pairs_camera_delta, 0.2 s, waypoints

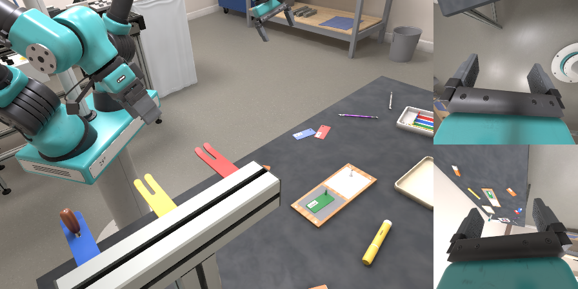R -154 -69 657, 53 71 46, -48 -18 86, 94. L 211 -392 1067, 48 80 34, -86 51 2, 94. Camera 610, -11 -78 -62

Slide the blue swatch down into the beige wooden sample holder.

R: position x=+11 y=+4 z=-2 rotation rx=-2.7 ry=-0.9 rz=-2.1 | L: position x=+0 y=+0 z=+0
